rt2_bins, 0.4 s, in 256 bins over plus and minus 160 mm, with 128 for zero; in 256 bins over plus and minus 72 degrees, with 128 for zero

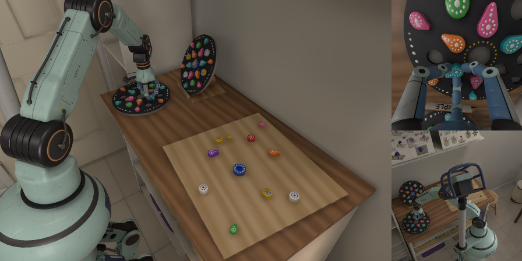R 404 391 30, 0 -1 -100, 51 86 -1, 21, tips 0 -18 145, 16 10 145, -16 9 145. Base. Camera 66 -633 721, 37 66 -66, 85 -52 -5

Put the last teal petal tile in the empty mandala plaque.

0 128 128 128 128 128 128 224 128 107 140 152 142 146 103 144 148 128 128 128
